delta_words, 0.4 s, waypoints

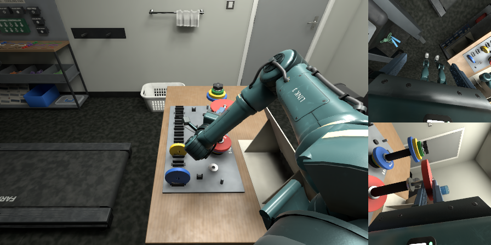R 142 404 563, 50 -1 87, 0 -100 -1, 14. L -451 161 225, 0 100 0, 81 0 59, 110. Base. Head -36 39. Camera 657, 0 63 78, 100 0 0

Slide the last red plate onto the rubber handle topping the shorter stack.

R right 1 down 41 tipaway 1 close 14 L near 1 B500500500
